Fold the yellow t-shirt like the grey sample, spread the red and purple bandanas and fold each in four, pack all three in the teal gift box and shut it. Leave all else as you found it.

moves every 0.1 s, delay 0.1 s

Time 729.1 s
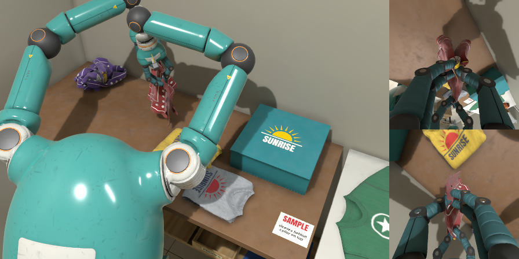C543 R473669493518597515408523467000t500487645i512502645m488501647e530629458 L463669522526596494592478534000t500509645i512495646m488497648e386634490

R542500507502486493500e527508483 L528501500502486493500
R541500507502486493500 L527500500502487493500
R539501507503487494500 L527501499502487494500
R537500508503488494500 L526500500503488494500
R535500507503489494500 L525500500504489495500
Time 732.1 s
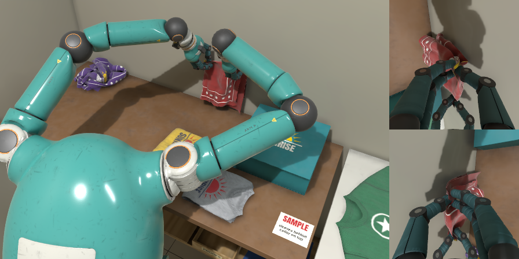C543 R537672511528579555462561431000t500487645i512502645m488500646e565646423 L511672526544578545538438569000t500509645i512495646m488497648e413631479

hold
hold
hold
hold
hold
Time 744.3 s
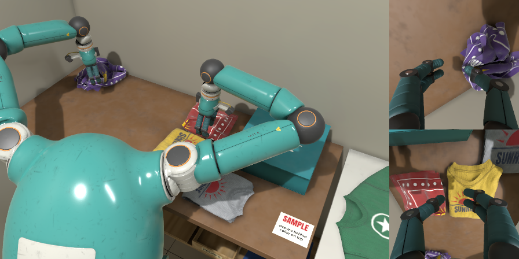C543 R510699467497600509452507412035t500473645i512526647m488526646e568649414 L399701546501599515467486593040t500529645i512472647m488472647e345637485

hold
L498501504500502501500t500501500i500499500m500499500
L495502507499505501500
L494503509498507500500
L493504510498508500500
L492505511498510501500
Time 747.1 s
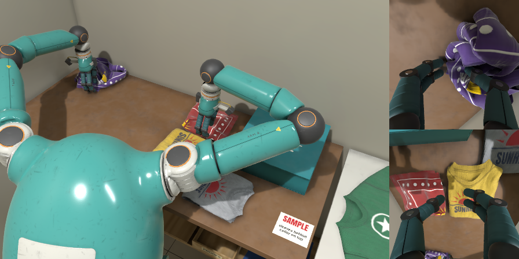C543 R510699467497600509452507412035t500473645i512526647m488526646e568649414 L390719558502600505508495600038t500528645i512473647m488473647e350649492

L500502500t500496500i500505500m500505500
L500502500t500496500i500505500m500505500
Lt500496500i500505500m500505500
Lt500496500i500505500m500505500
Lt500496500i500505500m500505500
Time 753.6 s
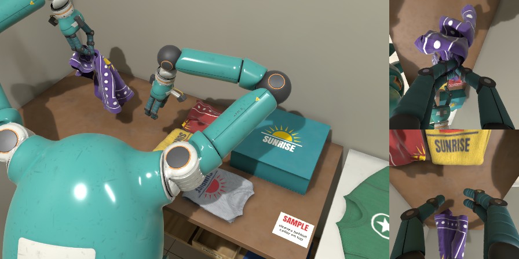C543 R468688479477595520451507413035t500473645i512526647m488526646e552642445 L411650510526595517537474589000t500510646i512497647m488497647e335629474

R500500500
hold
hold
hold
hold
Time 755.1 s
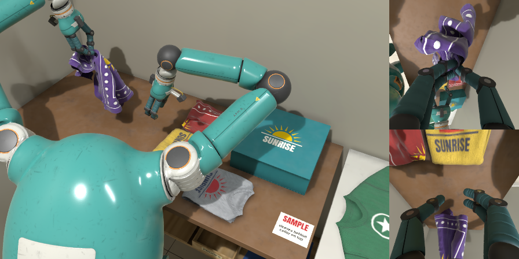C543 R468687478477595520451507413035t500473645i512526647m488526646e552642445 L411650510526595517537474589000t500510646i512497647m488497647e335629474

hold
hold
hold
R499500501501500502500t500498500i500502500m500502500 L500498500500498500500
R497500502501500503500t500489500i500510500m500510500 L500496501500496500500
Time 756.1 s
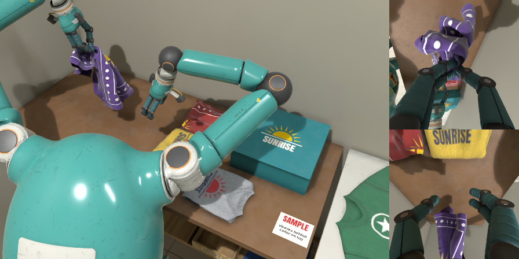C543 R466687480471593523450506414058t500462645i512537647m488537646e553643444 L411648511525595519529474592000t500510646i512497647m488497647e336628474

R495499505502501505500 L501493503500493498500
R495499505502501505500 L501493503500493499500
R494500506502501505500e503500497 L501493504499492499500
R493500506502501505500 L501492504499492498500
R494499506503501506500 L500492503500492498500
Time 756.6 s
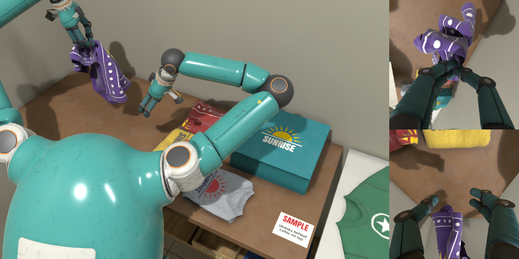C543 R463687483464589527448505415059t500461645i512538647m488538646e554644444 L412644513525594522515474595000t500510646i512497647m488497647e338626474

R493500506503501506500 L500491503500491498500
R493500507502501506500 L501491504500491498500
R492499507502501506500 L501491504500491498500e506500504
R492499508503501506500 L501491504500491498500
R492499508503501506500 L501492504499490498500
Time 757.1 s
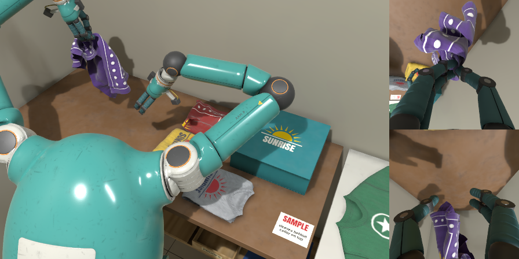C543 R459687487455583532446503416059t500461645i512538647m488538646e555646444 L412639515525593526498474596000t500510646i512497647m488497647e340625474

R492499508503501507500 L501491504500490498500
R492499508503502507500 L501491504500490498500
R492500508503502506500 L501490504500490498500
R492500508503501506500 L501490504500491497500
R492500509503501506500 L501491504500491497500
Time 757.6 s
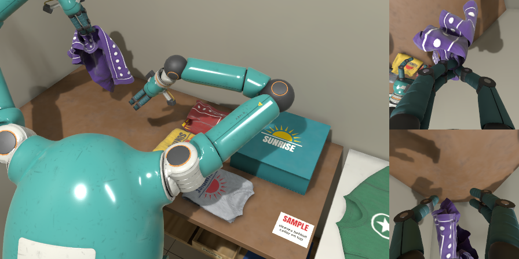C543 R454686491446576538443501418059t500461645i512538647m488538646e555649445 L413634517524592530478475594000t500510646i512497647m488497647e343623474

R491499509504501506500 L501492505499491497500
R491499509504501506500 L501491505499491497500
R492499509504502506500 L501491504500490496500
R492498509504502505500 L501491504500490496500
R491498509504501505500 L501492504500491497500
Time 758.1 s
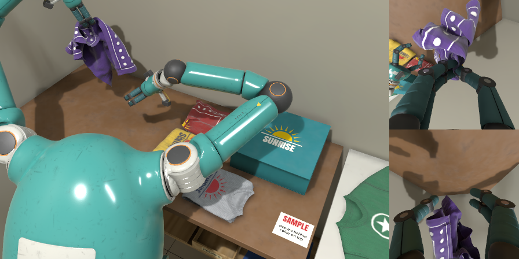C543 R450686497439566544441500419059t500461645i512538647m488538646e555651447 L413629520524591533460478589000t500510646i512497647m488497647e345621474

R491498509504501505500 L501493504500492497500
R492499509504501505500e498502504 L501493504500492497500
R492499509504501505500 L501492503500492497500
R492498509504501505500 L501492503500492497500
R493498508503501505500 L500493504500492497500
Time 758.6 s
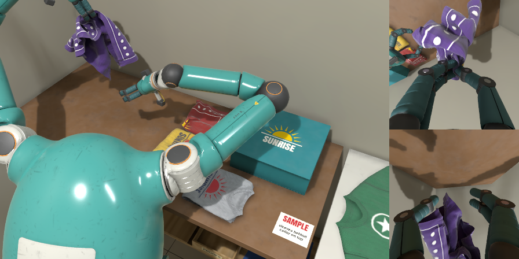C543 R445684502434557549440500420059t500461645i512538647m488538646e554653449 L414625522524590537445481582000t500510646i512497647m488497647e347618473

R493498508503501505500 L501494503500493497500
R493498507503501504500 L501494503500493498500
R493498507503501504500 L501494503500494498500
R494498507503501504500 L500495503499494498500
R494499507503501503500 L500495503499494498500
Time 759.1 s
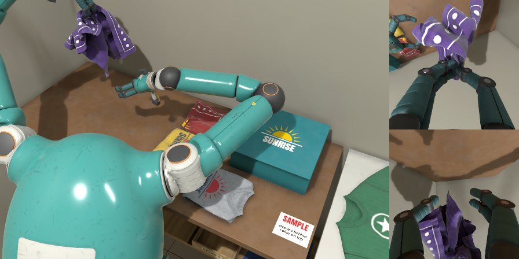C543 R441683506431548554439500421059t500461645i512538647m488538646e552657453 L414621524523589540434484573000t500510646i512497647m488497647e350617473

R494499506503501503500 L501495502500495498500
R495499505502501503500 L501496502500496498500
R496499505502500502500 L500497502500496498500
R498499503501500501500 L500498501
hold
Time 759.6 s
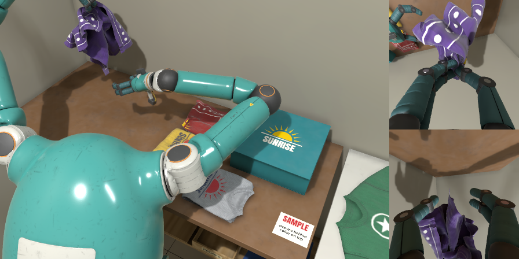C543 R438683509429542557438500422059t500461645i512538647m488538646e550661455 L414619525523588541427488567000t500510646i512497647m488497647e351616472

R500500500
hold
hold
hold
hold
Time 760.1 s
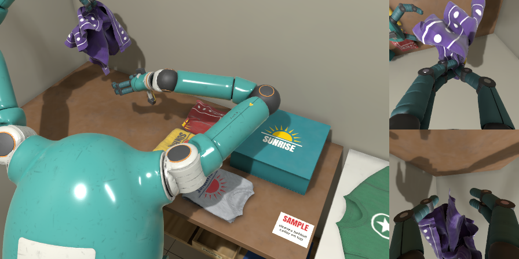C543 R437682510429542557437500422059t500461645i512538647m488538646e550661456 L414619525523588541427488567000t500510646i512497647m488497647e351615472

hold
hold
hold
hold
hold
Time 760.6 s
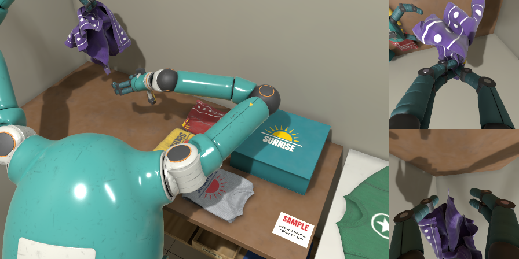C543 R437682510429542557437500422059t500461645i512538647m488538646e550661456 L414619525523588541427488567000t500510646i512497647m488497647e351615472

hold
hold
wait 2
R499500502501500501500t500502500i500498500m500498500
R498499505501499502500t500505500i500495500m500495500
R497499507501499502500
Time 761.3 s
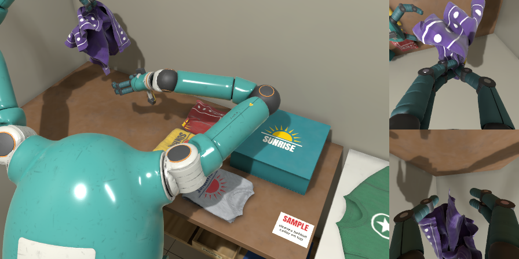C543 R437682510429541557437500422059t500462645i512537647m488538646e550661456 L414619525523588541427488567000t500510646i512497647m488497647e351615472

R497500507501499502500t500505500i500495500m500495500
R496499507502498502500t500505500i500495500m500495500
R495499508502498502500t500505500i500495500m500495500
R494499509502498503500t500502500i500498500m500499500
R494500511502499503500t500506499i500495499m500495499
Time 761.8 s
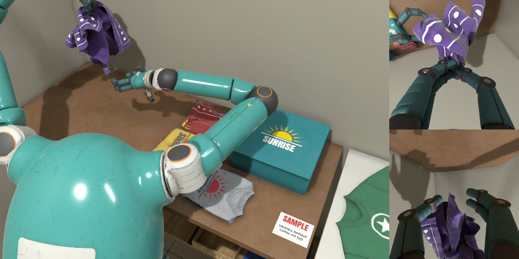C543 R435682514426537556440500420044t500469645i512530647m488530647e549664457 L414619525523588541427488567000t500510646i512497647m488497647e351615472

R493500511502499503500t500502500i500498500m500498500
R492500511502498503500t500507499i500495499m500494499
R492500511503498503500t500498501i500501501m500500501
R491500510503498503500
R490500511502498503500
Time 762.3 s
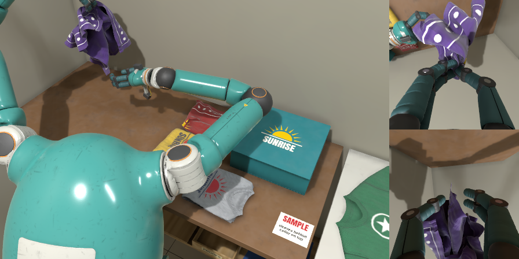C543 R431682520422530555442500418034t500475645i512526646m488526646e546667461 L414619525523588541427488567000t500510646i512497647m488497647e351615472

R489500511502498503500i500501500m500501500
R489501511502499503500
R489501510
R489501510501499502500
R489502510 L500500500
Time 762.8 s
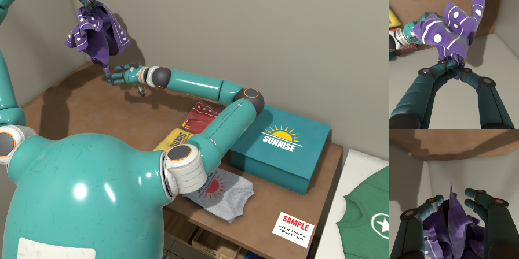C543 R425682526419525554445500417040t500471646i512528647m488528647e540671465 L414619525523588541427488567000t500510646i512497647m488497647e351615472

R489503509501500501500
R489503509501500501500
R489503508501500501500
R490503507501500501500
R492503507
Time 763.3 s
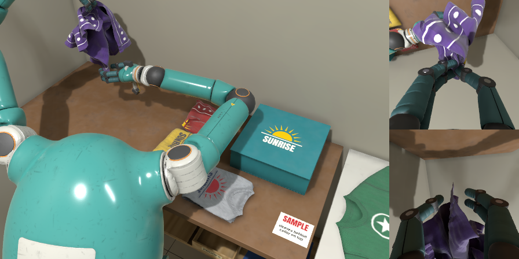C543 R419683531418522553446500416040t500471646i512528647m488528647e534674470 L414619525523588541427488567000t500510646i512497647m488497647e351615472

R493502505500499501500
R496501503
hold
hold
R501500499t500505500i500495500m500495500
R503500499t500506500
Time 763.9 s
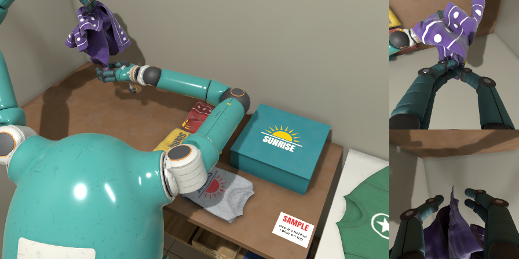C543 R416684533417521552446500416040t500471646i512528647m488528647e531676471 L414619525523588541427488567000t500510646i512497647m488497647e351615472

R504500499t500506500i500494500m500495500
R503500499t500506500i500494500m500495500
Rt500506500i500494500m500495500
Rt500506500i500494500m500495500
Rt500506500i500494500m500495500
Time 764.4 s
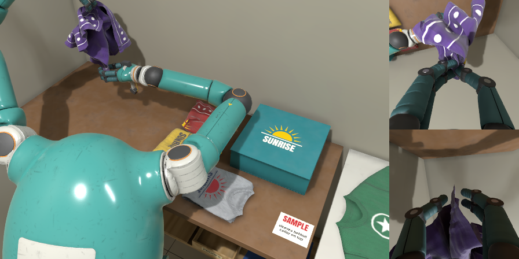C543 R417684532417521553446500416023t500480646i512520647m488520647e533675471 L414619525523588541427488567000t500510646i512497647m488497647e351615472

Rt500506500i500494500m500495500
Rt500506500i500494500m500495500
Rt500506500i500494500m500495500
Rt500506500i500494500m500494500
Rt500506500i500494500m500494500
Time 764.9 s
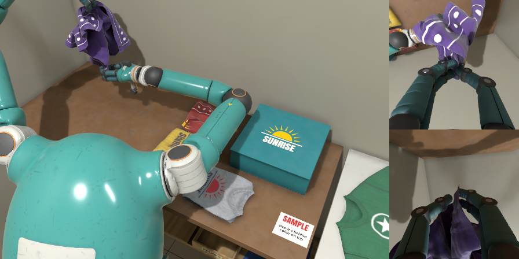C543 R417684532417521553446500416006t500489646i512511647m488513647e533675471 L414619525523588541427488567000t500510646i512497647m488497647e351615472

Rt500506500i500494500m500494500
Rt500506500i500494500m500494500
Ri500493499m500494499
Rt500503498m500493499
Rt500508497i500492497m500495498
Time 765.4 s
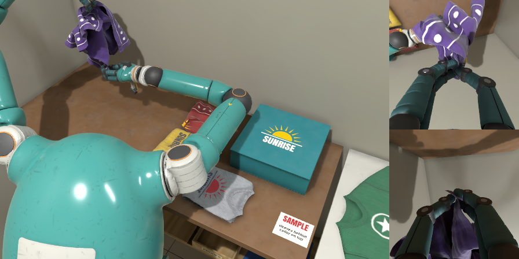C543 R417684532417521553446500416000t500494647i512507649m488507648e533675471 L414619525523588541427488567000t500510646i512497647m488497647e351615472

Rt500514494i500488495m500491496
Rt500520490i500485492m500488493
Rt500520489i500483491m500487493
Ri500483492
hold
